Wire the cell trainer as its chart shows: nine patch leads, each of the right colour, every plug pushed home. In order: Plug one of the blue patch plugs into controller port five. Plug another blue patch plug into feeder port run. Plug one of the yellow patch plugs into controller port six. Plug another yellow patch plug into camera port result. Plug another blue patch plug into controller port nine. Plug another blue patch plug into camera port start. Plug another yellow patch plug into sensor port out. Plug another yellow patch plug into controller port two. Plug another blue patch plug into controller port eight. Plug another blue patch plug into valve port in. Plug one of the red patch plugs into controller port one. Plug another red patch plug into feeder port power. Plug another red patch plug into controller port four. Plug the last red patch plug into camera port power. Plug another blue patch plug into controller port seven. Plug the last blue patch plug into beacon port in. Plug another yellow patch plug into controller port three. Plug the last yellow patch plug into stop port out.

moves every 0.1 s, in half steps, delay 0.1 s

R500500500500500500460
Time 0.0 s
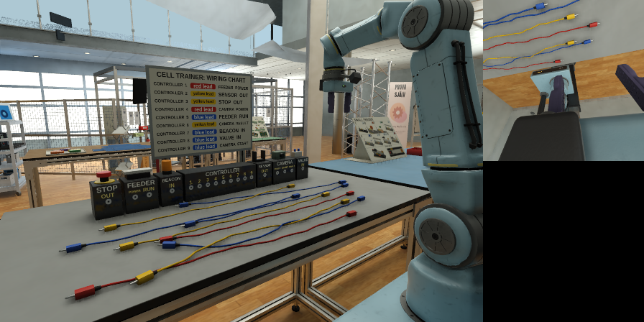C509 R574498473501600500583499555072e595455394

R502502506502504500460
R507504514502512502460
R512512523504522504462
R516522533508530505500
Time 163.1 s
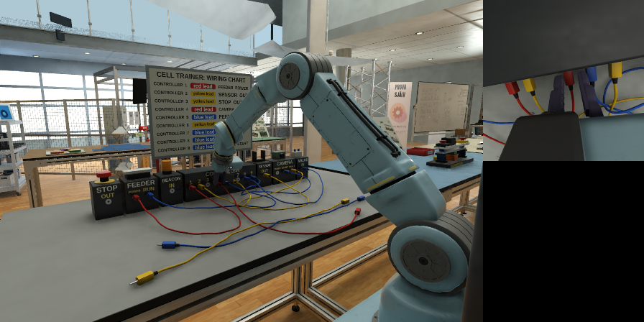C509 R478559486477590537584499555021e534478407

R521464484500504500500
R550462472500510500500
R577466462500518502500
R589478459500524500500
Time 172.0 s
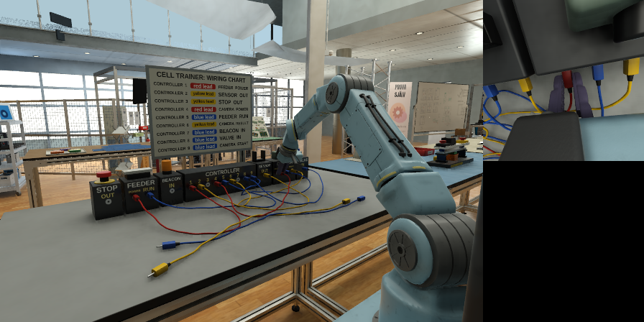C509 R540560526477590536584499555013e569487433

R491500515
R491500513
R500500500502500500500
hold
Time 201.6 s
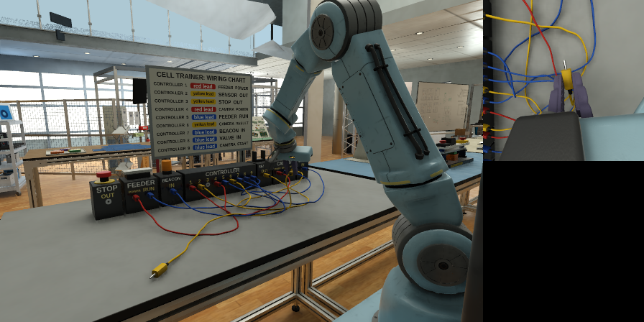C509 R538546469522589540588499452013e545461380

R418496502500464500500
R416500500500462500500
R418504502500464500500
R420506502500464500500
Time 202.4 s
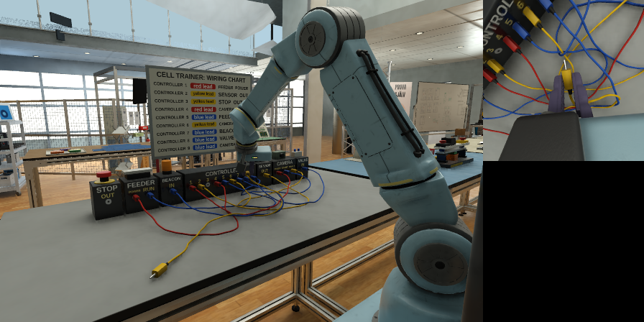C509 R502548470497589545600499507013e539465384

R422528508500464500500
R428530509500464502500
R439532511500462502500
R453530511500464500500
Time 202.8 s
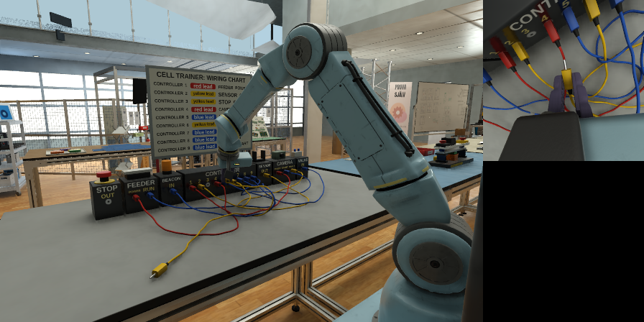C509 R485553472485589542594499535013e534470392

R467522512500472500500
R481518511500480502500
R489510511500488502500
R491502513
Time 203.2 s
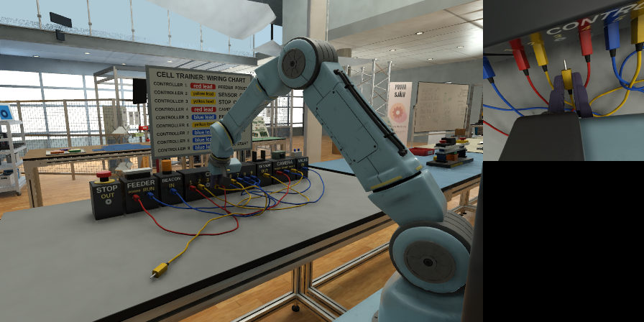C509 R477559475476589538584499554013e534473400

R495500508
hold
R500500500
hold
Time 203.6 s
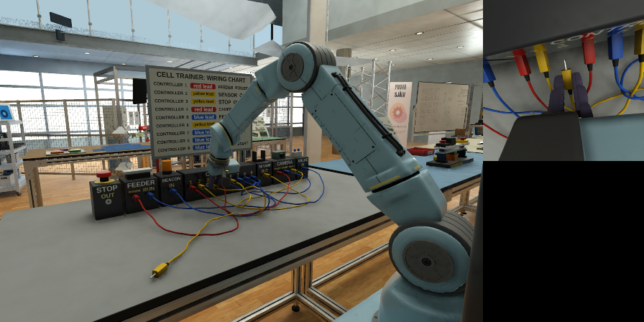C509 R475559476475589537583500556013e534475402

hold
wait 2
R500500502
R498502504
R496504506
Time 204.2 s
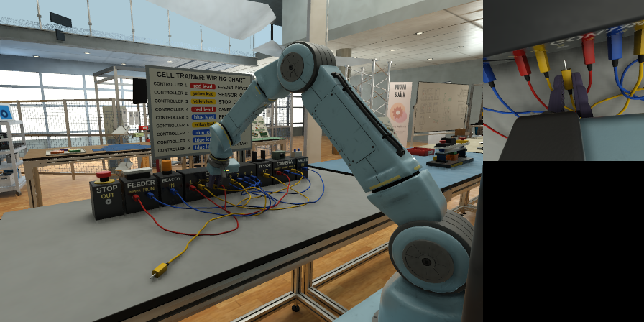C509 R475559477475589537583500556013e534475402

R497502508500500498500
R497500508
R494500506
R494500506
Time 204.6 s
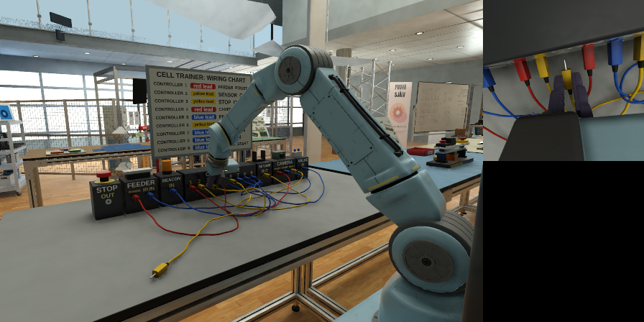C509 R475560478476590537583499556013e533476403

R495500508
R495500508
R495502508
R495500508
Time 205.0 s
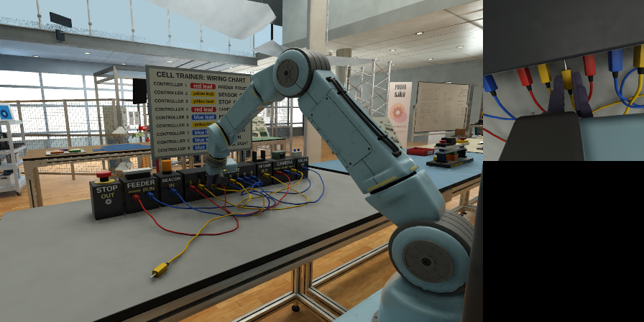C509 R473560480476590537583499556013e532477404

R495500508
R495498508
R493498509
R493498511
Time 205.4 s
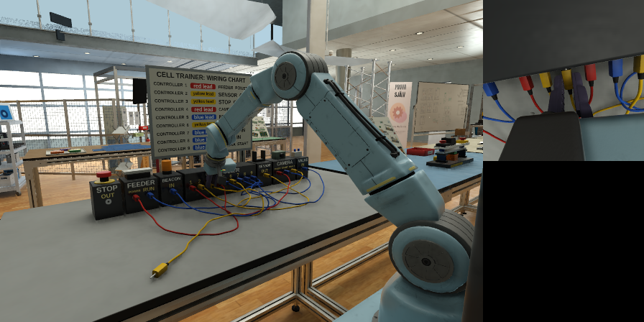C509 R472560482476590537583499556013e531478405

R493498511
R491498513
R489498515
R491498515
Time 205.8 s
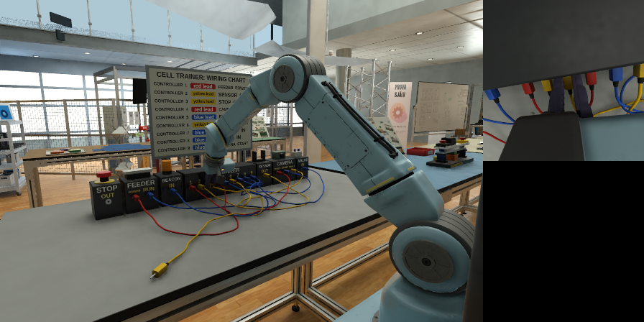C509 R472560483477590537583499555013e530480406

R500500500500500500500
R498500500502500502500
hold
hold
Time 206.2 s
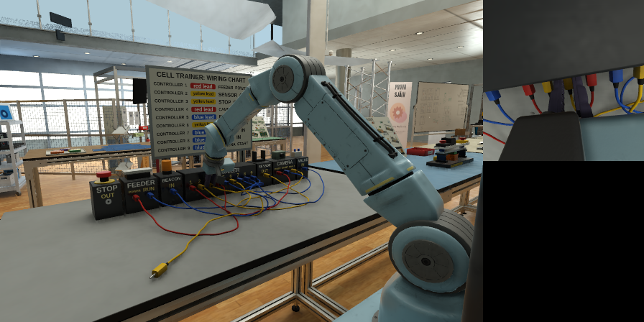C509 R471560483477590537583499555013e530480406

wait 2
R498500502500500500514
R498498502500498500508
hold
R502500500500500502500
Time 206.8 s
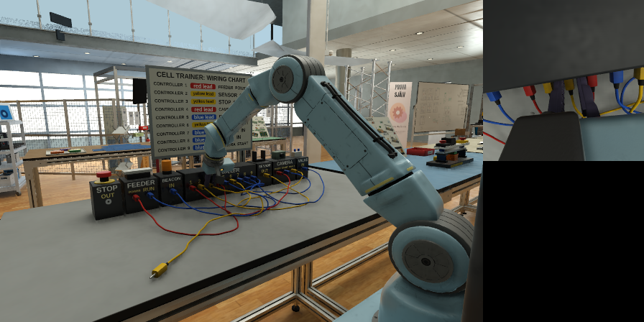C509 R471560483477590537583499556021e530480407

R502500498
R500496498
R500490496
R500480494
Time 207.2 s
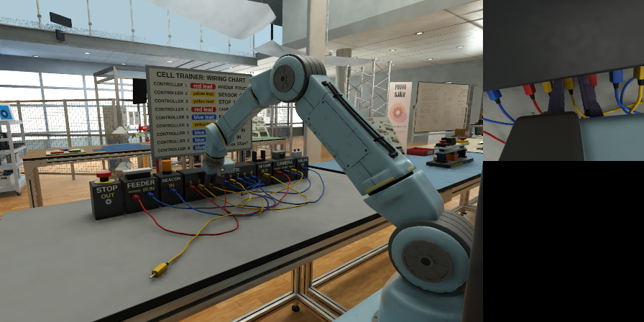C509 R471560483476590537583500556021e530480406

R501470492500500500504
R502466478500494500500
R503466460500486500500
R502474444500476500500
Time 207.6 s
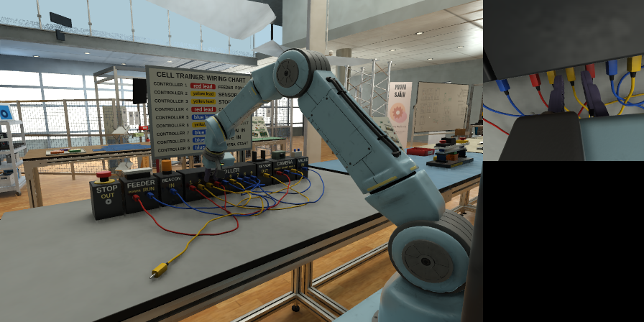C509 R471554480475590537582499557025e533476404

R497482436500466500500
R495486432500462500500
R495490430500462500500
R495494430500464500500
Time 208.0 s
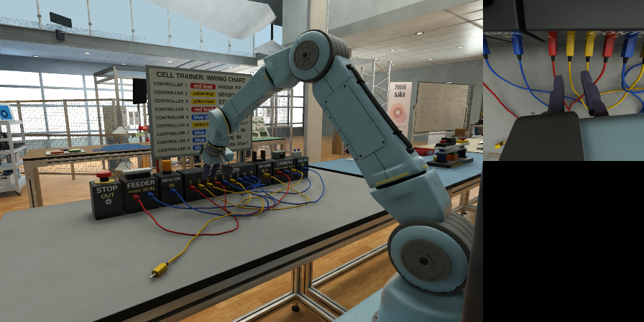C509 R471549467467590530566499575025e540470399

R495494428500462500500
R493496428500462500500
R493498430500464500500
R495498428500462500500
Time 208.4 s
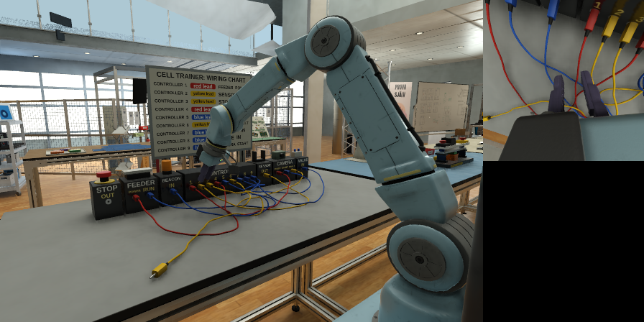C509 R470548451460589520543499590025e547465395

R495498428498462500500
R495500430498464500500
R493502430500464500500
R495500428500462500500
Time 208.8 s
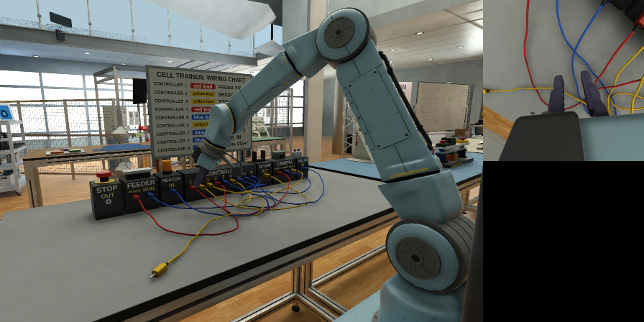C509 R468548435456590508516499599025e552463394

R495502428500462500500
R495504430498462500500
R495504428498462500500
R495504428500462500500
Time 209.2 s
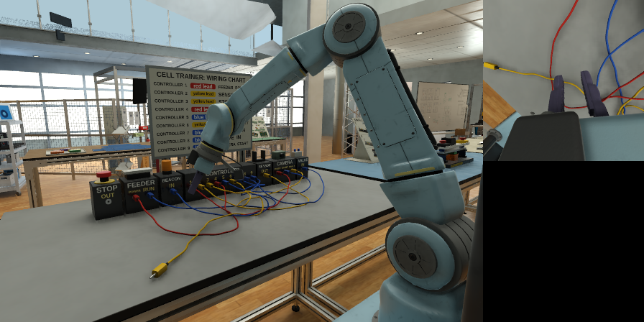C509 R467548422456590497490499600025e554462393

R495506428500464500500
R497508430498464500500
R497508430498462500500
R497508430500462500500
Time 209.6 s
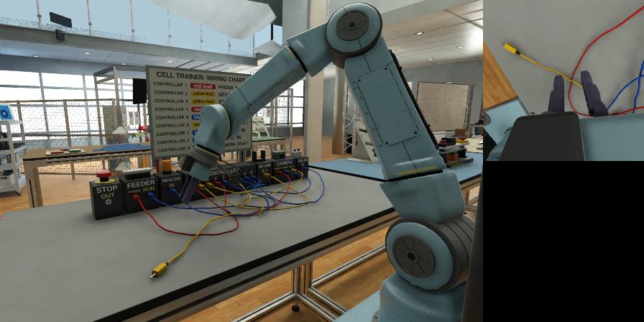C509 R466550404459590482459500591025e554462393

R495510428500462500500
R495512430498464500500
R497514432498464500500
R497518434500464500500
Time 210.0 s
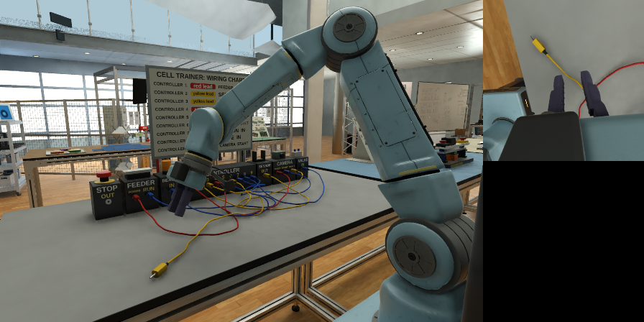C509 R465552388466589471435500576025e551464394

R497522434500462500500
R498526444500462500500
R499528458498464500500
R500526474498470500500
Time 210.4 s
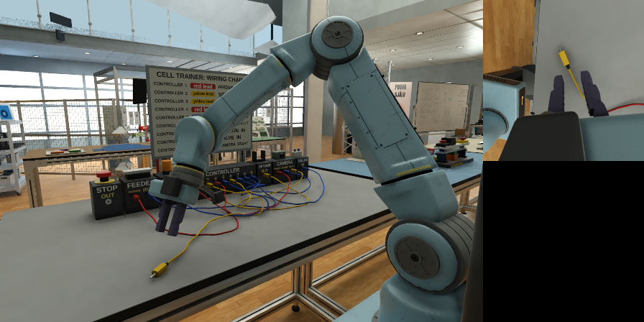C509 R464557374476589462416500554025e545467397

R501522486500478500500
R497516492500488500500
R493510490
R496506494
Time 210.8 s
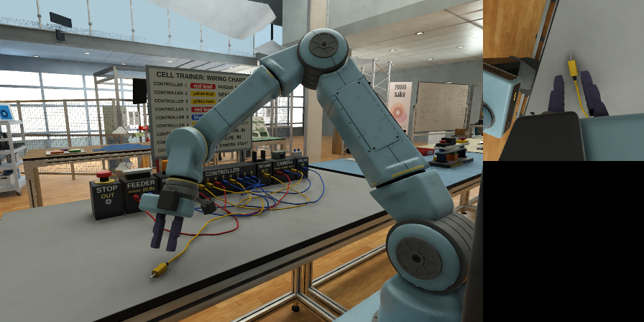C509 R464561370483589458408500539025e540471401

hold
R500500500
hold
R500500500
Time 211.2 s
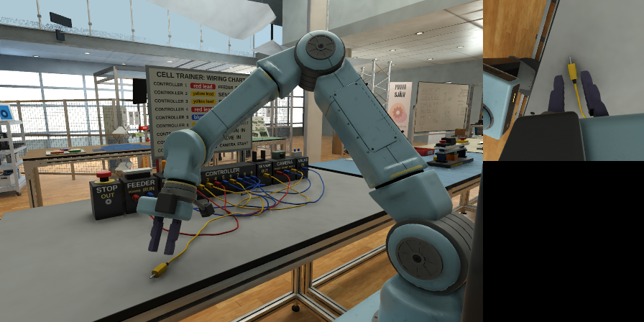C509 R463562369483589458408500538025e539472401

R500508502
R498518504500498500500
R498526504500496500500
R500532502
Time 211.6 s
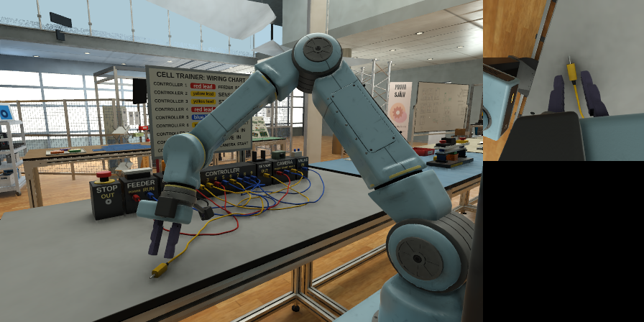C509 R463565370483589458407500538025e538473402

R500530500500498502500
R500522500500498502475
R500512500500500500500
R496504500
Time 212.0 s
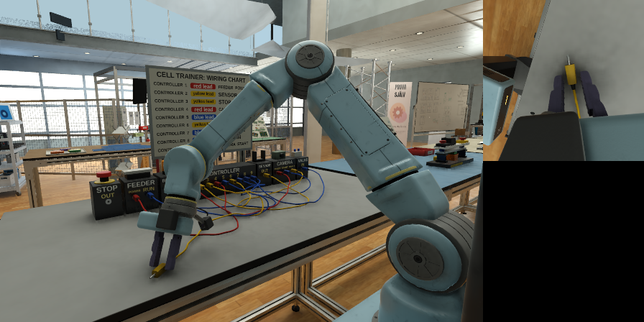C509 R463570370483589458407500536020e536475405

hold
hold
hold
R500492502500508500500
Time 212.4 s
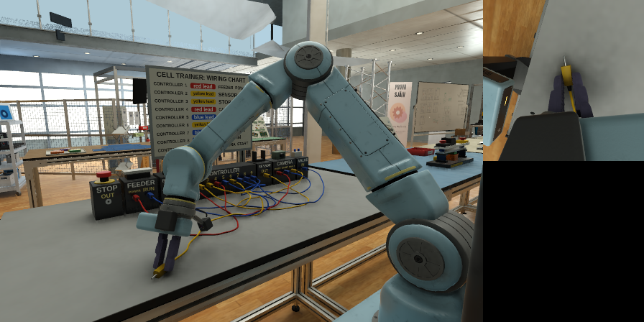C509 R463571370483589458407500536013e535476405

R498482506500518500500
R495472510500526500500
R489466515500534500500
R481460519500536500500
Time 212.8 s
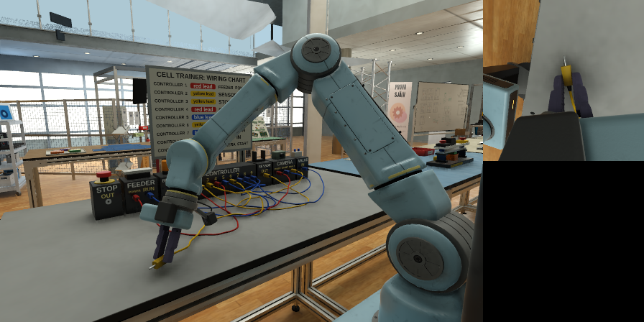C509 R462566372477589461414500551013e538473402

R476456524500536500500
R470456530500538500500
R468460532500538500500
R464464535502538500500
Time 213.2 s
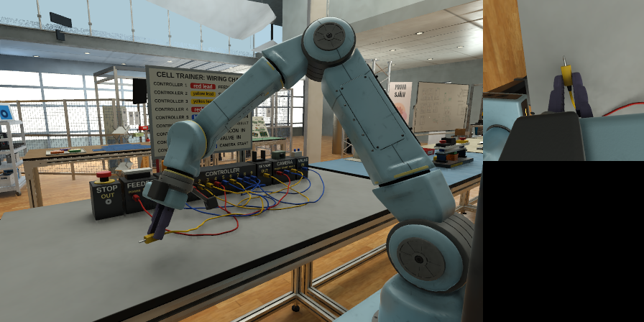C509 R456557378467589469432500573013e542467395

R463466537502538500500
R463472537500536500500
R461474539500538500500
R459478541500538500500
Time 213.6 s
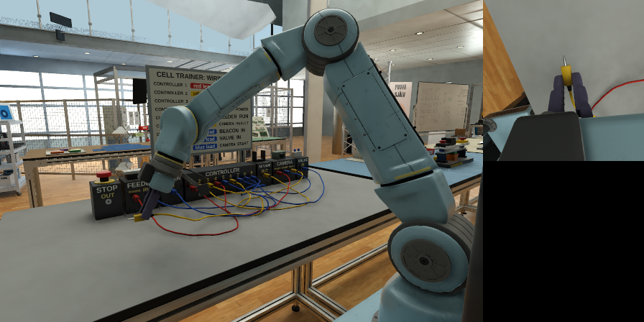C509 R448550386460589480456500590013e541466389

R459482539500536500500
R457488541500536500500
R457490541502538500500
R457494543502538500500
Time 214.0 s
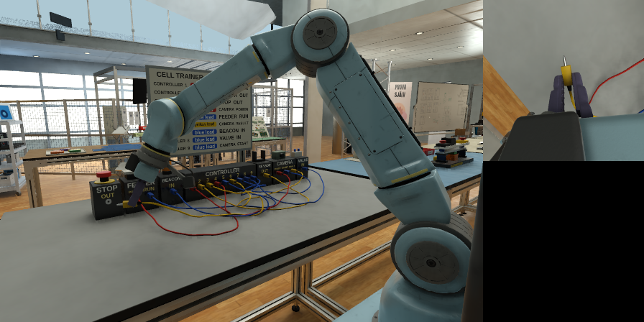C509 R439546395456589492483500598013e536467386

R457498543500538500500
R459502543500538500500
R459504543502538500500
R457508541502536500500
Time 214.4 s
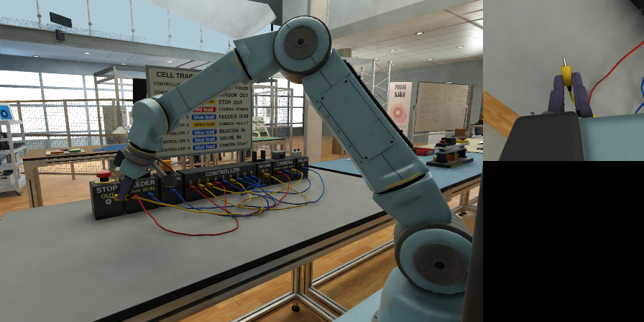C509 R429546405456589506512500599013e527470383

R459512541500536500500
R459516541500538500500
R461520541500538500500
R463524541500538500500
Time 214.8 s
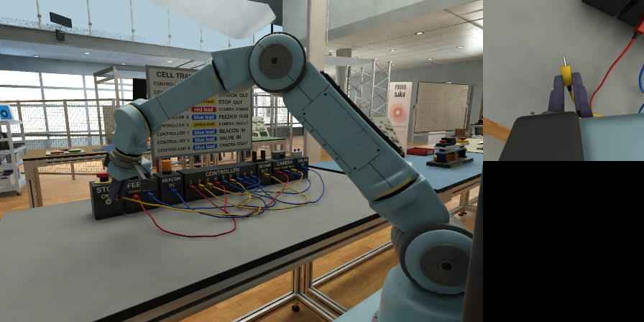C509 R420549414459589518540499592013e516477380

R465524541500538500500
R465528539500538500500
R469532536502538500500
R474530532502538500500
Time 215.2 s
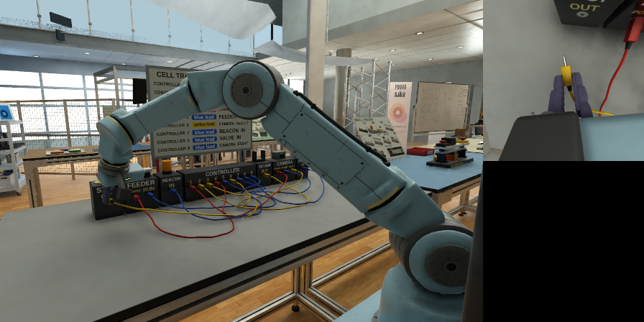C509 R413554423466590529565499576013e505488379

R478526526500536500500
R486520521500530500500
R491516515500522500500
R493508513
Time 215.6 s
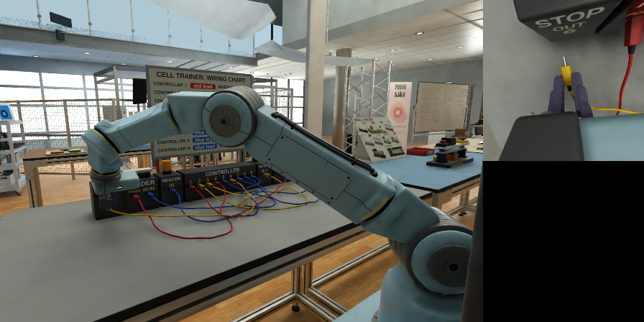C509 R409560428475589537581499558013e496499378

R493502513
R495500510
hold
R500500500
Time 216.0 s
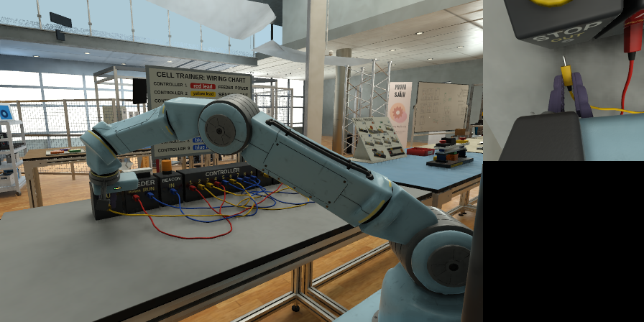C509 R407560431476589538583499556013e494503379

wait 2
R500498502
R502496506
R503496508
R503498508
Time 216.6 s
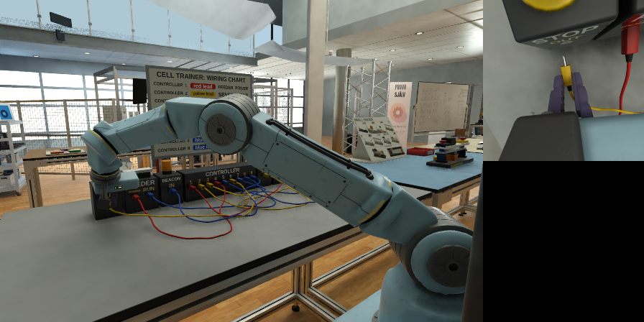C509 R408560431476589538583499556013e494502379

R501500508
R501498510
R499498508
R497500508
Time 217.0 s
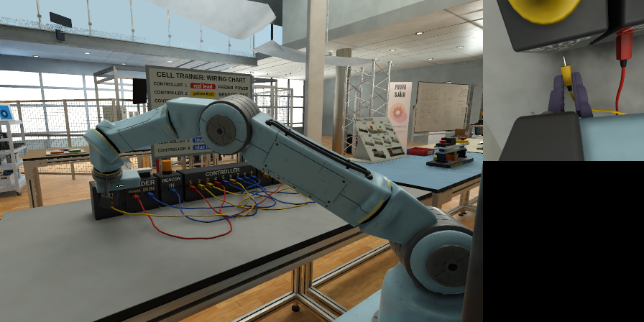C509 R408559433476589538583499556013e494503380

R495502508
R495500508
R497500508
R495500508
